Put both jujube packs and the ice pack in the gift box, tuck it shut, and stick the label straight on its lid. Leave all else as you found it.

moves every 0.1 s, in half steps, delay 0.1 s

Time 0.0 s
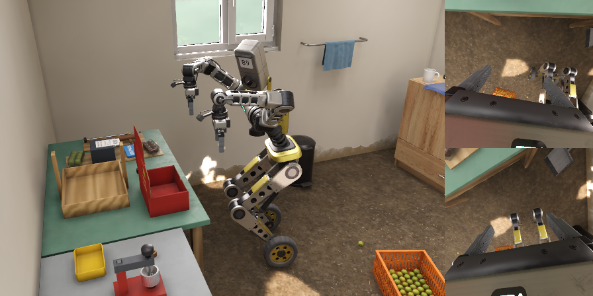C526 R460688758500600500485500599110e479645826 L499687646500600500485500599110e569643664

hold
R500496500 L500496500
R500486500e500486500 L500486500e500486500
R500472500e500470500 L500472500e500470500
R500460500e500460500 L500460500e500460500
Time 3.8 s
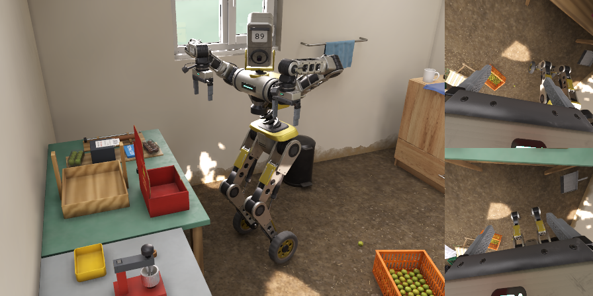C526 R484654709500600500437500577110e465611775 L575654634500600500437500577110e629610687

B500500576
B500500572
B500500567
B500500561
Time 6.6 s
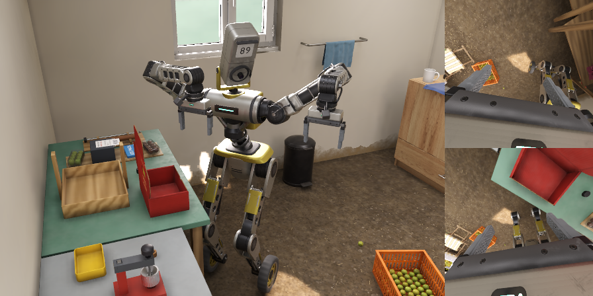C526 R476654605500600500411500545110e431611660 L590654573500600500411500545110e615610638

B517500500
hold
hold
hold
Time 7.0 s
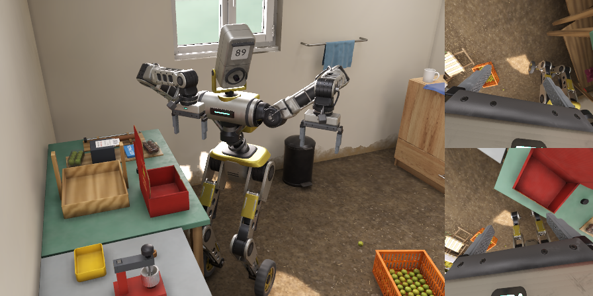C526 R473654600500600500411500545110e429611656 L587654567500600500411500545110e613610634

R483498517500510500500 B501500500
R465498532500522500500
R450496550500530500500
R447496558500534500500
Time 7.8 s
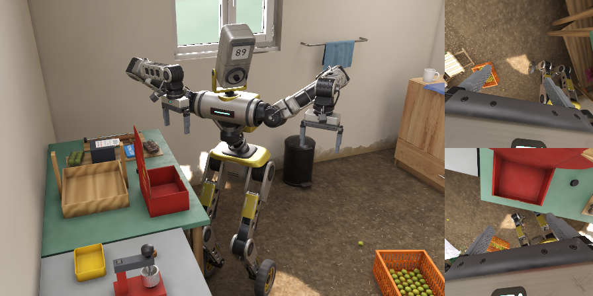C526 R455654617500600499434501575107e410609676 L587654567500600500411500545110e613610634

R429512562501536502500e451516575
R425516563501536502494e453522578
R422520563500536500500e455530580
R419522563500536500494e459538582
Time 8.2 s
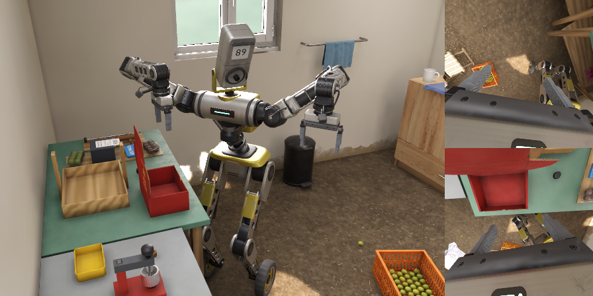C526 R440657631500600500456500590095e400614693 L587654567500600500411500545110e613610634

R419522563501536502500e465542579
R421522561503536500494e469548578
R421524558500538500500e474552574
R421526558500538500495e480556572
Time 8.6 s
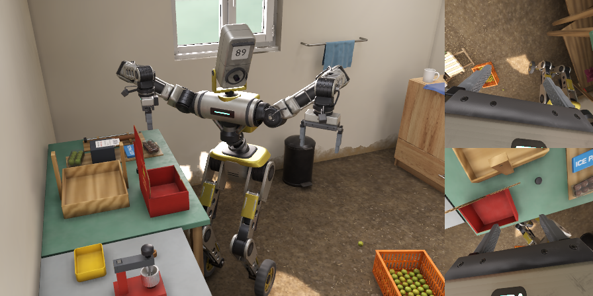C526 R423662644501600500482500598083e393624710 L587654567500600500411500545110e613610634

R420526557501536502500
R422526553501536502500
R422526550501536502500
R422528547501536502500
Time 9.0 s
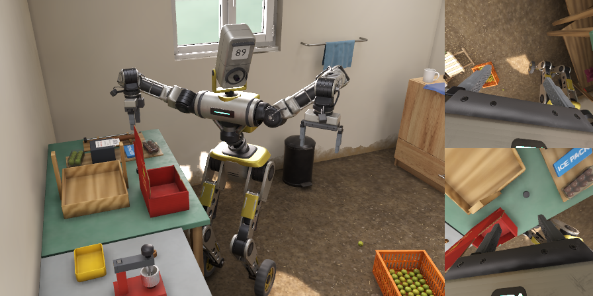C526 R406667655500600499510500600078e390638723 L587654567500600500411500545110e613610634

R422530544500536500500
R421530543500536500500
R421532540501538502500
R423532539501538502500
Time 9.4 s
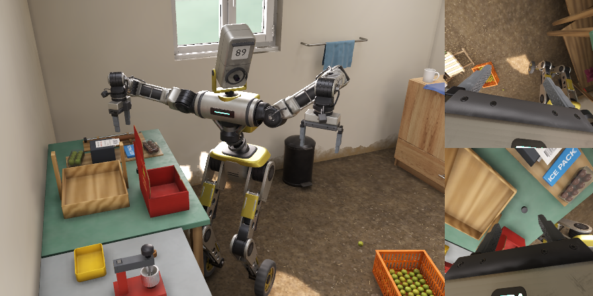C526 R389674665501600499536500593078e391649732 L587654567500600500411500545110e613610634

R424532537501536502500
R423532536500536500500
R422534534500536500500
R422534534501536502500
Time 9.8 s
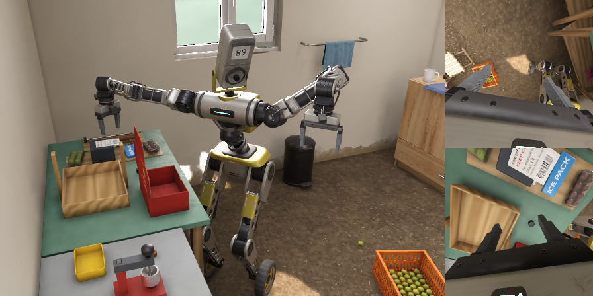C526 R372681673501600500560500580078e392656736 L587654567500600500411500545110e613610634

R422534532501536502500
R421534530500536503500
R417536528500536503500
R415538527500536500500
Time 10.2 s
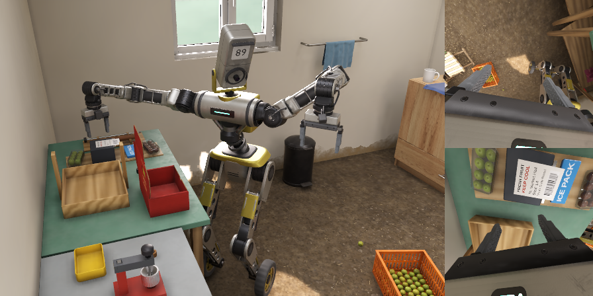C526 R355689680500600500579500561078e392657737 L587654567500600500411500545110e613610634

R416538524500536500500
R414538522500536503500
R414540522500536503500
R416538521500536503500
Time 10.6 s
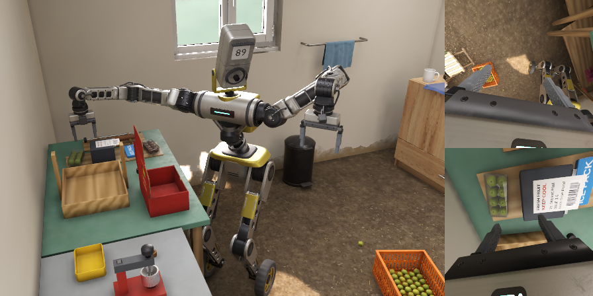C526 R337697685501600500593499537078e390653731 L587654567500600500411500545110e613610634

R428532516500530503500
R444524511498522501500
R470514504500512500500
R489504499
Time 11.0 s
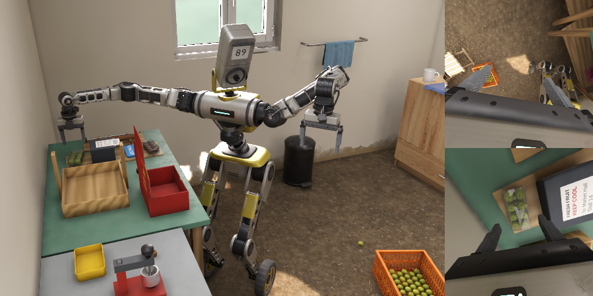C526 R323703689501600500598499518078e387650721 L587654567500600500411500545110e613610634

hold
hold
R506522500498502501500
R510544502
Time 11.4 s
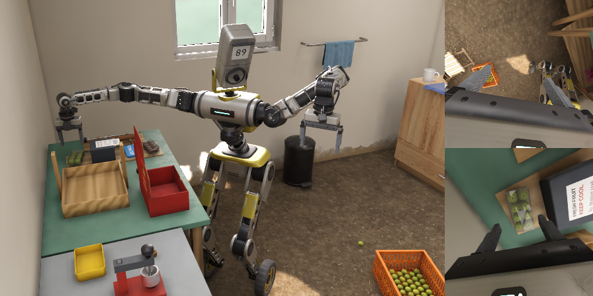C526 R323704689500600500599500517078e387650722 L587654567500600500411500545110e613610634

R511556504
R507554502
R503552500
R502548499
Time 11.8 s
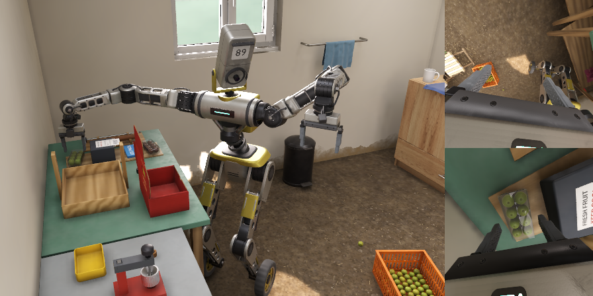C526 R325715689500600499599500516078e388653724 L587654567500600500411500545110e613610634

R500544500
R500540500
R500524500
hold
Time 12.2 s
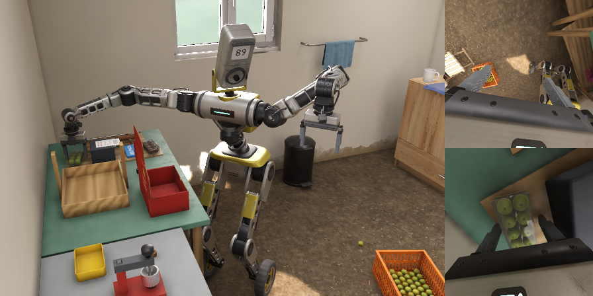C526 R325725689500600500599500516078e387655722 L587654567500600500411500545110e613610634

R500500500
R500500500500500500497
hold
R500500500500500500497
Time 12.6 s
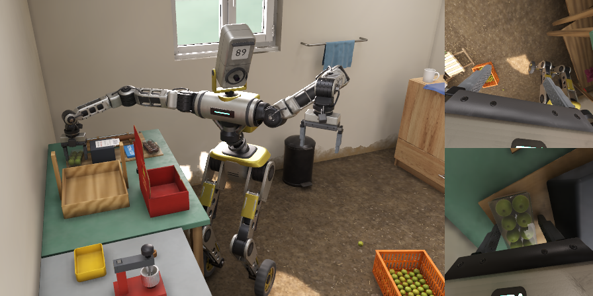C526 R325725689500600499599500516075e387655722 L587654567500600500411500545110e613610634

hold
R500500500500500500497
hold
R500500500500500500497
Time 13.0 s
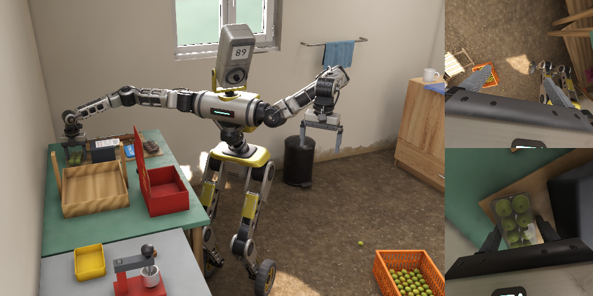C526 R325725689500600499599500516069e387655722 L587654567500600500411500545110e613610634

hold
R500500500500500500497
hold
R500500500500500500497
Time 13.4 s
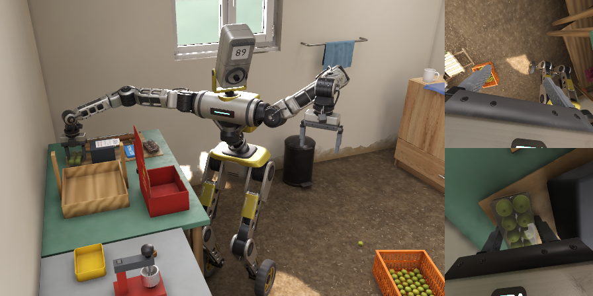C526 R325725689500600499599500516063e387655722 L587654567500600500411500545110e613610634

hold
R500500500500500500497
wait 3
R500476500
R500450500
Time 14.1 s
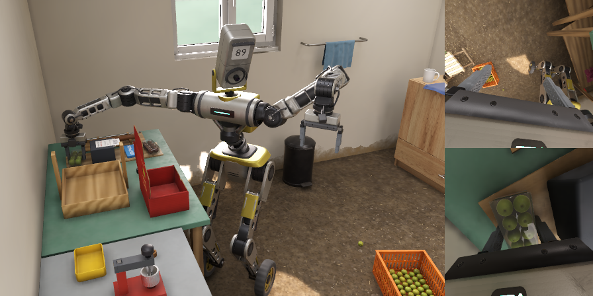C526 R325725689500600500599500516060e387655723 L587654567500600500411500545110e613610634

R502428499
R500416500
R500412500
R500414500
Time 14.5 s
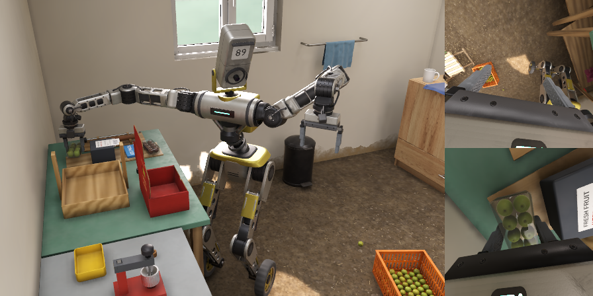C526 R325709689500600499599500516060e388652725 L587654567500600500411500545110e613610634

R500428500
R500448500
R500472500
hold
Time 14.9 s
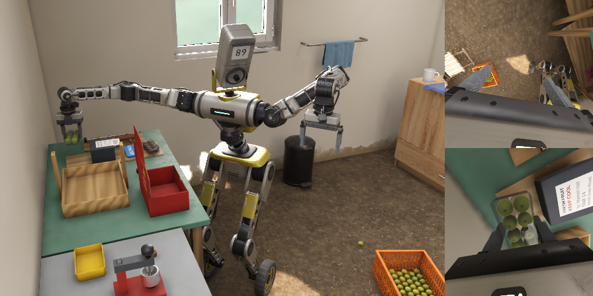C526 R325695689500600499599500516060e388649723 L587654567500600500411500545110e613610634

hold
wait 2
B500500499
B500500494
B500500487
